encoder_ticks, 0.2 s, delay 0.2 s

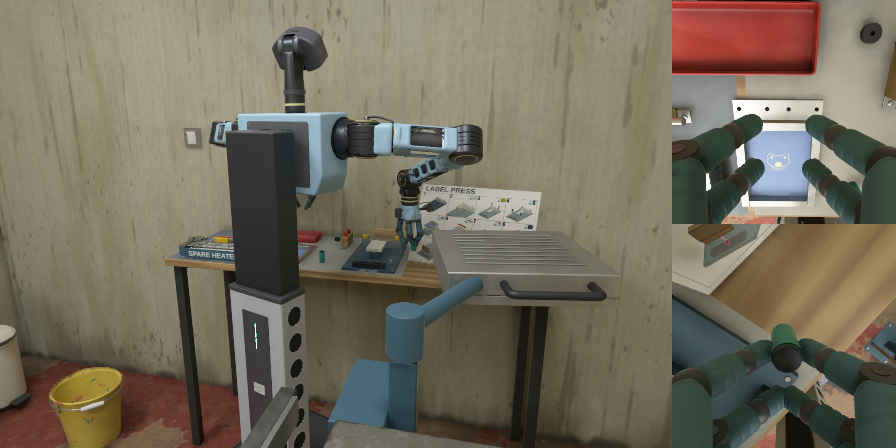R joints 87 61 -117 123 -108 66 9, 365 -226 962, 0 0 -100, -56 -83 0, 12, tips 19 -13 129, 19 15 131, -19 5 126, -19 -4 127. L joints 89 71 -104 120 -98 77 -20, 399 279 1031, 0 0 -100, 34 -94 0, 29, tips 19 22 131, 19 -23 131, -19 -23 131, -19 22 131. Torso joints 845. Base. Camera -1045 -942 1426, 78 57 -25, 58 -81 -2
3039,2747,720,3443,816,2804,2152,12,19,-13,129,19,15,131,-19,5,126,-19,-4,127,3055,2859,867,3416,928,2924,1820,29,19,22,131,19,-23,131,-19,-23,131,-19,22,131,845,0,0,2048

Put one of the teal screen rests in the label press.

2985,2555,742,3409,785,2807,2397,0,19,21,105,19,-34,82,-19,-33,88,-19,34,87,3056,2859,868,3417,928,2925,1821,29,19,22,131,19,-23,131,-19,-22,131,-19,22,131,845,0,0,2048
